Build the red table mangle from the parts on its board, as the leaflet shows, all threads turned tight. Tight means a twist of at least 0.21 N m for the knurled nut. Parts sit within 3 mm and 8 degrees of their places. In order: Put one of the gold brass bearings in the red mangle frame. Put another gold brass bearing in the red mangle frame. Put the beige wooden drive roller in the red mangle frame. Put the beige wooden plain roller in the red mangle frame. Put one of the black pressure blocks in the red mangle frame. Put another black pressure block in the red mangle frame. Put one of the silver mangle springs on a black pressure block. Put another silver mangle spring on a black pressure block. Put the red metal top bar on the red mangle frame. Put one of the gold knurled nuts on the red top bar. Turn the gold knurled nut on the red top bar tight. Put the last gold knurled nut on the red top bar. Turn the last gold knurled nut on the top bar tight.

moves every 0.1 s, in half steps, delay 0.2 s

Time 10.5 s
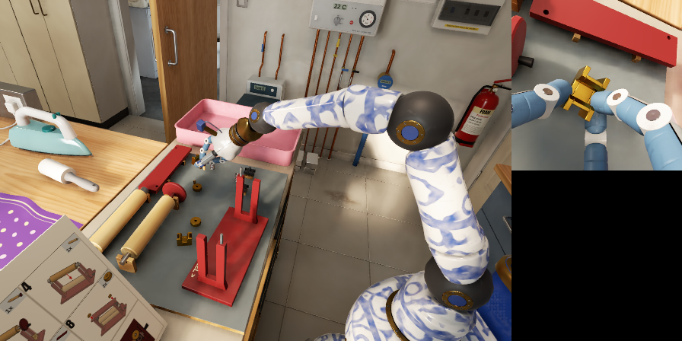C537 R473623424438572531544500590011t500469646i506500646m496501647e572550356

R520450411499496498500
R521456409500496500500
R523460406498496501500
R524466404497496499500
R523474402499496498500
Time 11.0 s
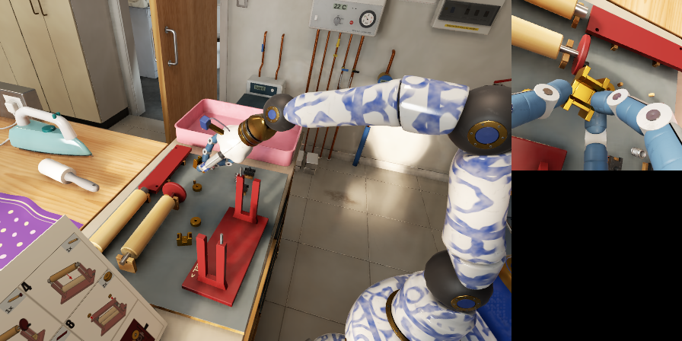C537 R479608400436572529540499592011t500469646i506500646m496501647e587541342

R522480400499496498500
R524482399499496498500
R524488399500496500500
R524492399500496500500
R523496402499496498500
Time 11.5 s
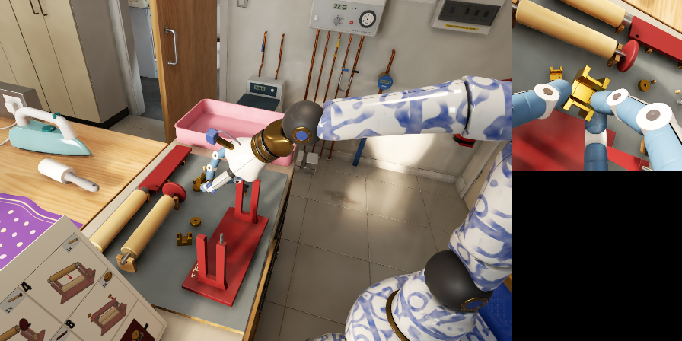C537 R485601373436572526537499593011t500469646i506500646m496501647e603538337

R523498406499496498500
R517500425500496500500
R513500448
R505500474
R501500491
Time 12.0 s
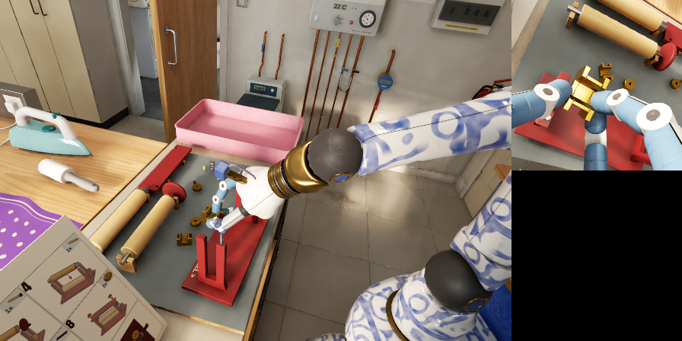C537 R491600348435572524534499594011t500469646i506500646m496501647e612538336

hold
hold
R499506503498498494500
R497512503498496488500
R493518503501494485500
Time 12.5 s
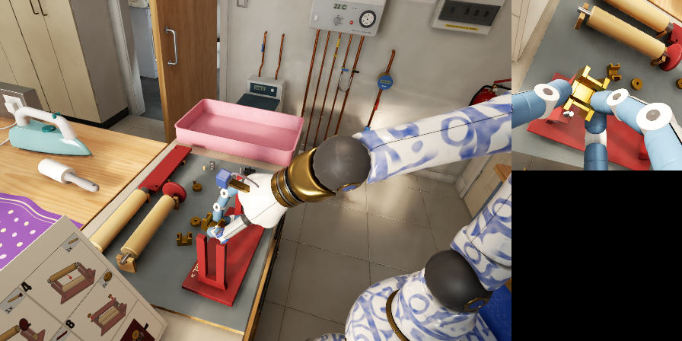C537 R492600345435572524533499594011t500469646i506500646m496501647e613538335

R493520503500492483500
R494520502499494485500
R497518503501498491500
hold
R500502500
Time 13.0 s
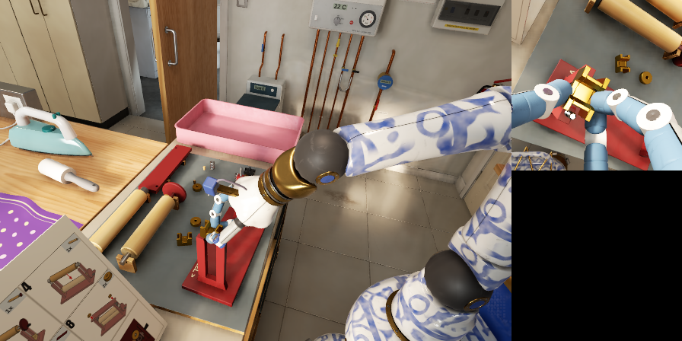C537 R491606345444580520528496596011t500469646i506500646m496501647e606538335

hold
hold
R500502500499498498500
R501504502
R501504502
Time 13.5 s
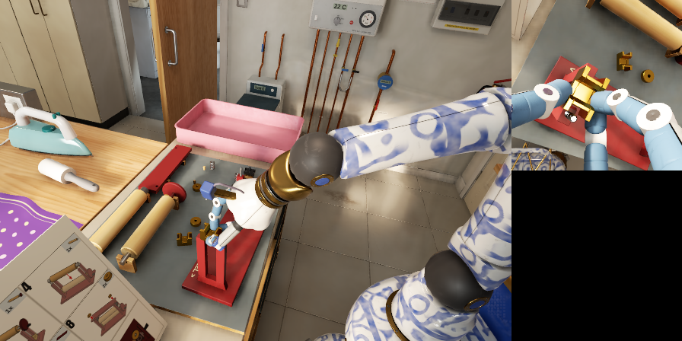C537 R491607345445581520528495596011t500469646i506500646m496501647e605538335

R500504500
R500508500
R500512500
R500508500
hold
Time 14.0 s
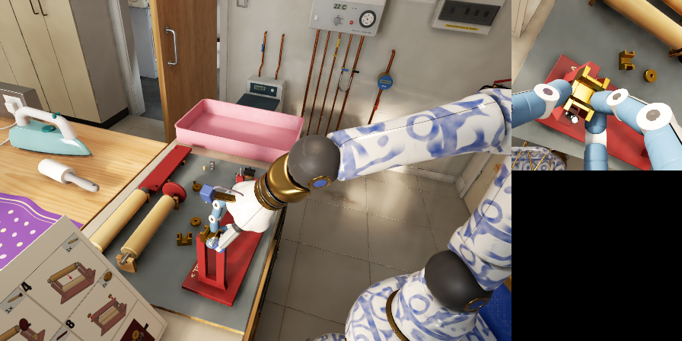C537 R491609346446581520527495596011t500469646i506500646m496501647e604538335

hold
Rt500488500i504505500m495504500
hold
Rt500487500i504506500
Rm497502500
Rt500499501
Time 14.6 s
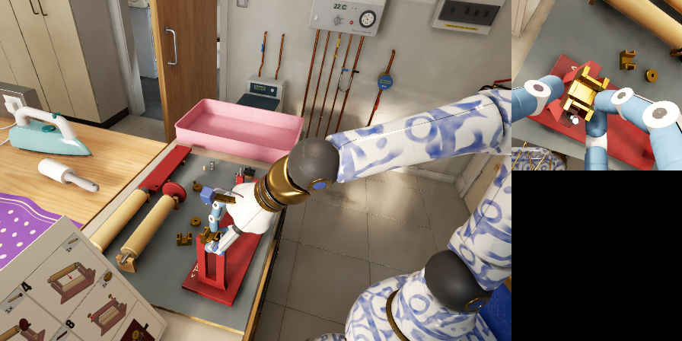C537 R491610346445581520527495596022t500460646i508503646m492504647e604538335

Rt500502501
hold
hold
hold
R500490500496502500500
R503482501492502501500
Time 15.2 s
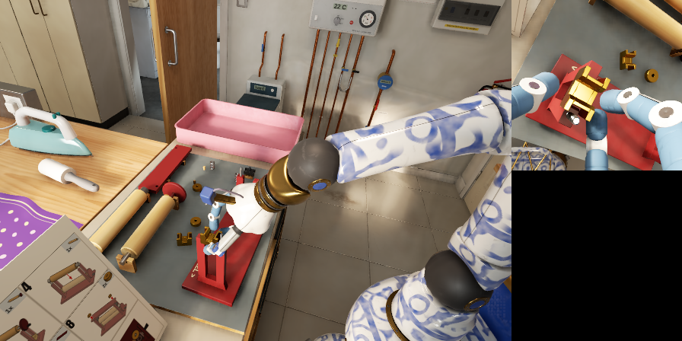C537 R491610345445581520527495596027t500458647i510506646m490505647e604538335

R503484503484506502500
R504492505474508503500
R503498507467510502500
R505498507465510503500
R504500505464510501500
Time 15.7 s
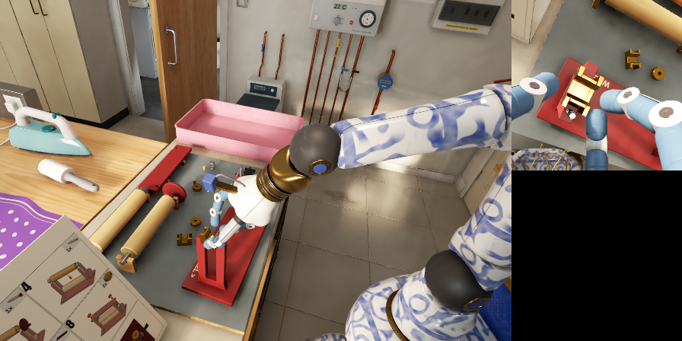C537 R491607346445583512531507595027t500458647i510506646m490505647e606538335

R507504506463512499500
R505504507464512496500
R505504507465512492500
R504504505465512487500
R504504505467512487500
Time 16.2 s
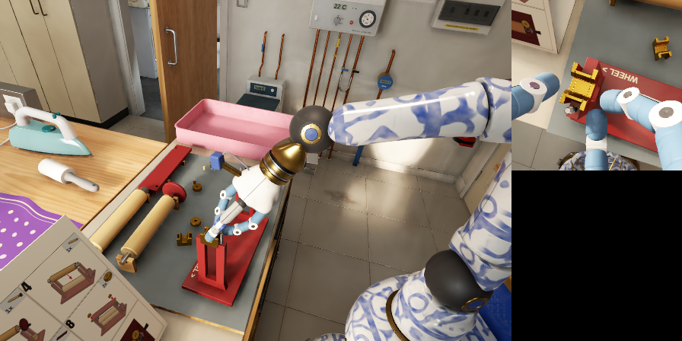C537 R493607347445583490541537584027t500458647i510506646m490505647e605538336

R505504507468512484500
R504504505470512481500
R502504506473512478500
R502504506474510478500
R502504506480508480500
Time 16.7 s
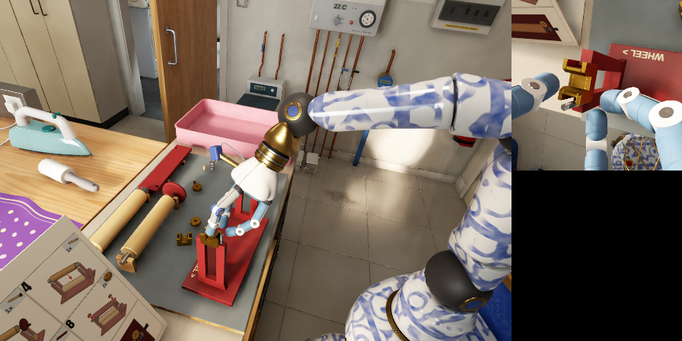C537 R494608348455584470556553564027t500458647i510506646m490505647e597539337

R503502503488506485500
R503502501495504493500
hold
hold
hold
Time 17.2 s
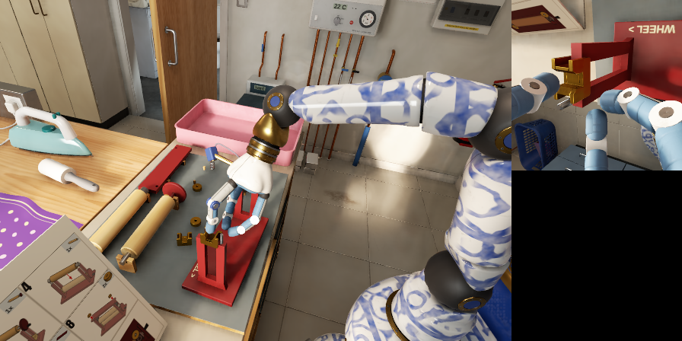C537 R495609349465585460568552552027t500458647i510506646m490505647e589541338

R501508502
R501518502500502500500
R499522503
R501522502
R499524503
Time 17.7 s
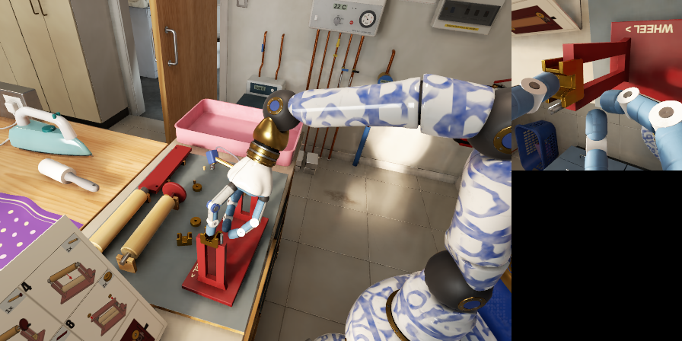C537 R495612349465585460568552551027t500459647i510506646m490505647e589541338

R497524503499500498500t500502500
R496528501t500504500
R496532501t500508500
Rt500511500
R496518500t500514500
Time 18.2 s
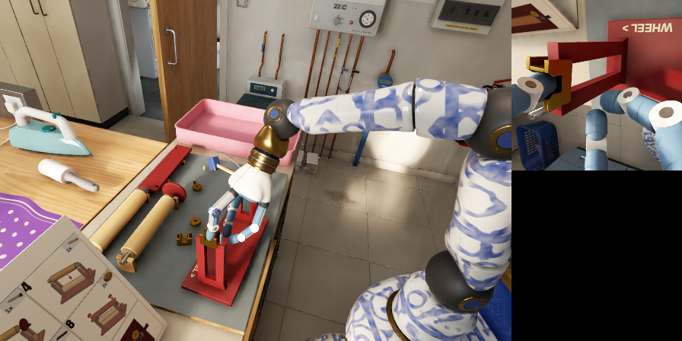C537 R495616350464584459567554550029t500456646i510506646m490505647e587541339

Rt500517499
Rt500518498
Rt500518497
Rt500516496
Rt500514495
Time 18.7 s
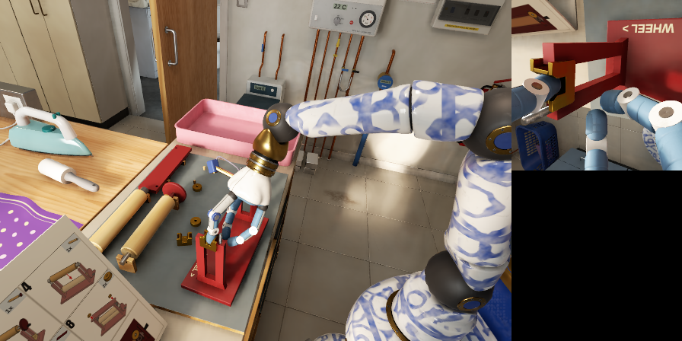C537 R495617349464584459567554550026t500460648i510506646m490505647e587541339

R501514502t500512495
R501530502t500509495
R501546502t500507497
R501558502t500506499
R500566500t500507502
R500568500t500508504
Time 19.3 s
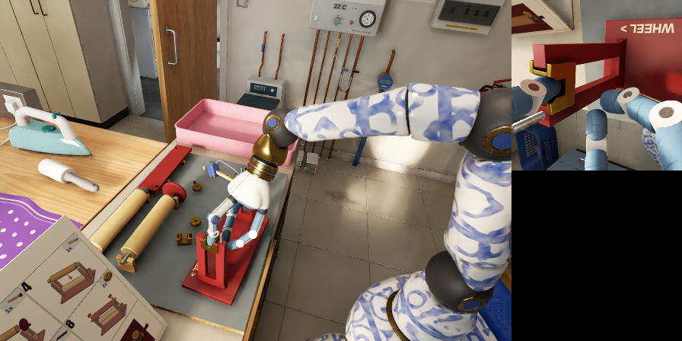C537 R495621349463583459567554550027t500459644i510506646m490505647e586541339

R497568499t500509504
R497568499t500511503
R499566496t500510501
R499562496t500509498
R499558498t500508495
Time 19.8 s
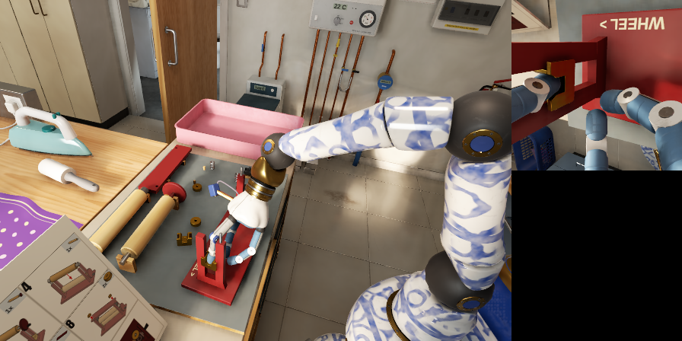C537 R495635350463583459567555550027t500459649i510506646m490505647e580543340

R499548498t500503493
R500536500t500502493
Rt500505494
R499516498t500509498
Rt500512500i500500501
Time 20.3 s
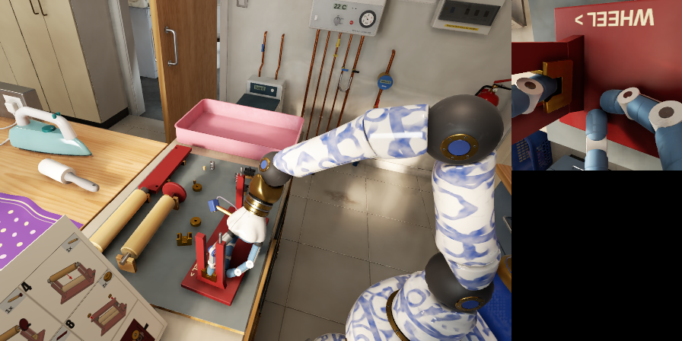C537 R495645350463583459567554550029t500455644i510506646m490505647e575546341

Ri501500502
R499510498
R499494498t500511499
R500474500i502501501
R505464509503502497500i501500500
R517458523t500506498i500500499
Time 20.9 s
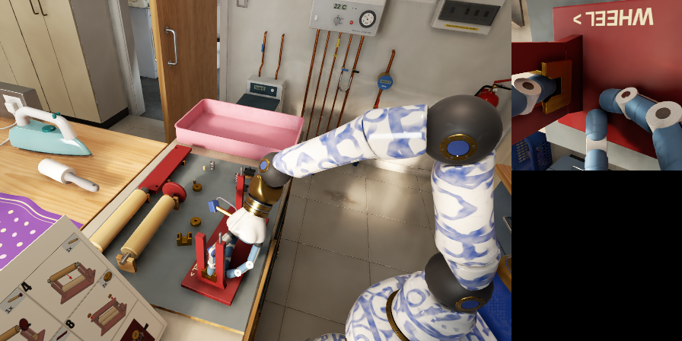C537 R495645349464584459568554550027t500458644i510506648m490505647e575546341

R534458539t500505499
R546458549501498502500t500503499
R539462547505492507500
R519468540511484511500
R497474533516478515500
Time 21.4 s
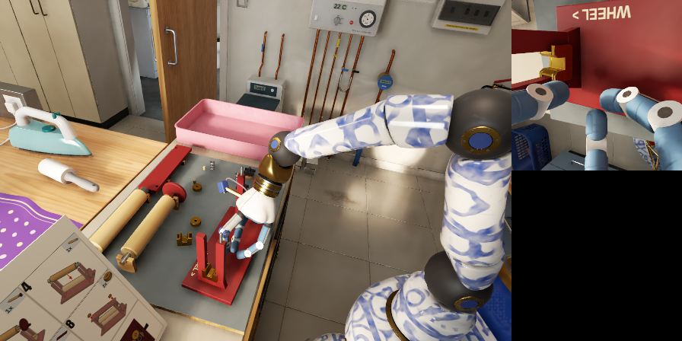C537 R501634357464585461568553551021t500468642i510506647m490505647e583542341

R486478526519474516500
R481482522522474518500
R475482520522474518500
R477482519523474517500
R475484520523474517500
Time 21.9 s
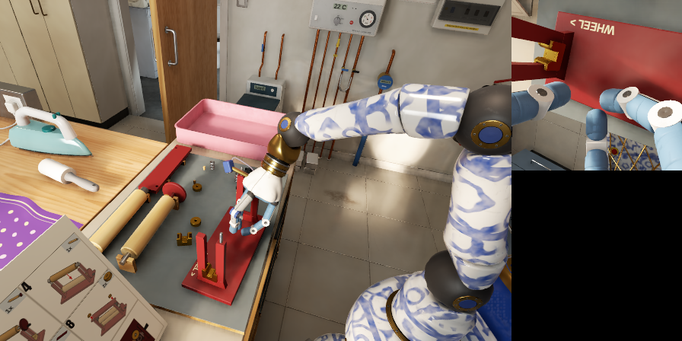C537 R501627366460585466549552570020t500469641i510506647m490505647e586542342

R475484520523474515500
R475484520523474515500
R477482519525474514500
R478482521525474514500
R478482521526474512500
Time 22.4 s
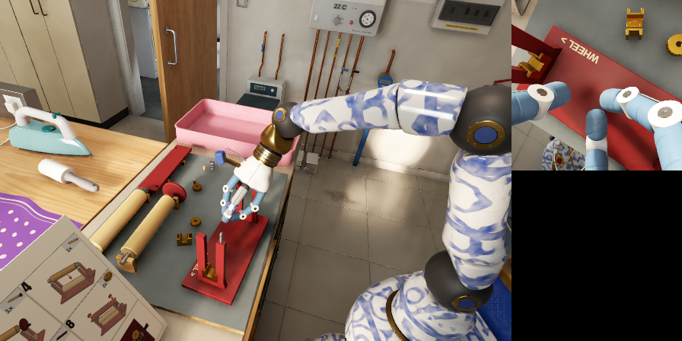C537 R494623372455585473522540589020t500469641i510506647m490505647e585542343

R475484520526474512500
R475484518526474512500
R475488520527474509500
R472498517526476507500
R469510514522480507500
